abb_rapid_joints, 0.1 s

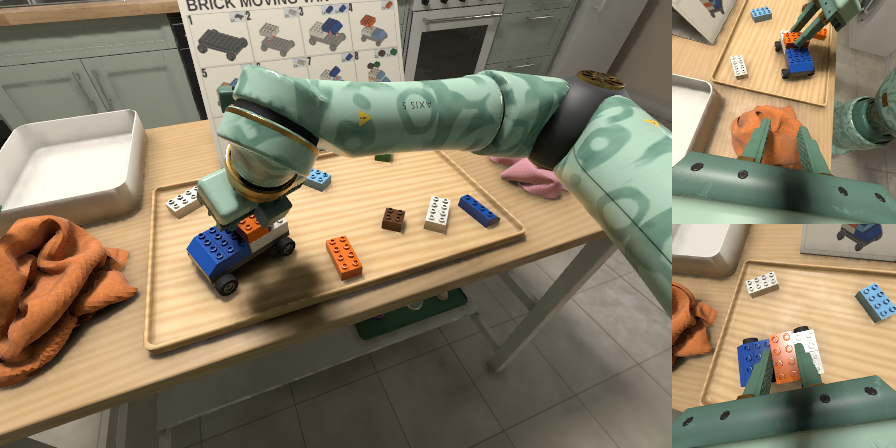R joints 107 26 -83 114 -148 98 35, 564 -24 80, 50 21 -84, 39 -92 0, 31. L joints 104 56 -69 90 -93 104 -86, 566 233 150, 0 -62 -79, -100 1 -1, 37. Torso joints 167. Base. Head -21 45. Camera 223 -29 380, 66 -25 -71, -35 -94 0
T_ROB_R: MoveAbsJ [106.7,26.2,-83.4,113.6,-147.6,98.0,35.2], vmax, fine, tool0;
T_ROB_R: g_MoveTo 30.5;
T_ROB_L: MoveAbsJ [104.2,56.3,-68.8,90.2,-93.3,104.0,-86.0], vmax, fine, tool0;
T_ROB_L: g_MoveTo 37.5;
Set_torso [166.7];
Set_base [0.0,0.0,0.0];
Set_head [-20.8,45.1];

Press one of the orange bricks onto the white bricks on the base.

T_ROB_R: MoveAbsJ [107.0,26.2,-83.4,113.8,-147.2,98.4,35.2], vmax, fine, tool0;
T_ROB_R: g_MoveTo 15.6;
T_ROB_L: MoveAbsJ [104.4,56.3,-68.8,90.3,-93.3,104.1,-86.0], vmax, fine, tool0;
Set_base [0.1,0.0,0.0];
Set_head [-20.8,45.3];
